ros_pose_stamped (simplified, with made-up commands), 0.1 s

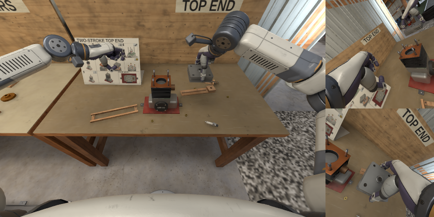R 606 -173 254, 3 0 -100, 100 -2 3, 96, tips 15 -8 124, 24 103 125, 7 102 125, -10 43 56, -22 42 51. L 641 199 267, 32 -38 -87, -55 67 -50, 20, tips 17 -22 106, 17 -71 108, 6 -43 74, -10 -40 66, -21 -39 59. Base. Head 0 50. Camera 128 0 562, 64 0 -77, 0 -100 0
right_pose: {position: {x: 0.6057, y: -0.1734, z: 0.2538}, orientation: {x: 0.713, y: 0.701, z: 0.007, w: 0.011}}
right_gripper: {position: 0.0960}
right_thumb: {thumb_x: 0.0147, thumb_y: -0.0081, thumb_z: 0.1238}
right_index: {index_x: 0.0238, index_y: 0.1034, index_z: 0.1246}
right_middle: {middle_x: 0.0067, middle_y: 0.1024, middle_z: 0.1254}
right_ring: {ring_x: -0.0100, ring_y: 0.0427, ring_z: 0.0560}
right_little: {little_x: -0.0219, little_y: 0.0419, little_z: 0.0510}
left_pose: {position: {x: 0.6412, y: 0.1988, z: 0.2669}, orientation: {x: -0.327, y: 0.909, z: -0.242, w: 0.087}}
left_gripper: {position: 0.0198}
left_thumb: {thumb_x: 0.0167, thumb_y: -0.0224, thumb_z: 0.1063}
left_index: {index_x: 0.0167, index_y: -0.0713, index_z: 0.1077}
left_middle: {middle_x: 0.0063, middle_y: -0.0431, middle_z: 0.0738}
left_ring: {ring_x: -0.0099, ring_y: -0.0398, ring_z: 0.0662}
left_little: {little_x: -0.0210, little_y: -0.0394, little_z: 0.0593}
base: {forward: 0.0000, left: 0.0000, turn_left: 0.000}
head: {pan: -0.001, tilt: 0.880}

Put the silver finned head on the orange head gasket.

right_pose: {position: {x: 0.6095, y: -0.1156, z: 0.2667}, orientation: {x: 0.710, y: 0.704, z: 0.007, w: 0.011}}
right_gripper: {position: 0.0808}
right_thumb: {thumb_x: 0.0168, thumb_y: 0.0338, thumb_z: 0.1244}
right_index: {index_x: 0.0225, index_y: 0.0817, index_z: 0.1281}
right_middle: {middle_x: 0.0058, middle_y: 0.0821, middle_z: 0.1253}
right_ring: {ring_x: -0.0101, ring_y: 0.0425, ring_z: 0.0561}
right_little: {little_x: -0.0214, little_y: 0.0415, little_z: 0.0512}
left_pose: {position: {x: 0.6405, y: 0.1991, z: 0.2672}, orientation: {x: -0.327, y: 0.909, z: -0.243, w: 0.087}}
left_gripper: {position: 0.0203}
left_thumb: {thumb_x: 0.0172, thumb_y: -0.0217, thumb_z: 0.1066}
left_index: {index_x: 0.0161, index_y: -0.0721, index_z: 0.1075}
left_middle: {middle_x: 0.0063, middle_y: -0.0432, middle_z: 0.0739}
left_little: {little_x: -0.0208, little_y: -0.0394, little_z: 0.0588}
head: {pan: -0.002, tilt: 0.879}
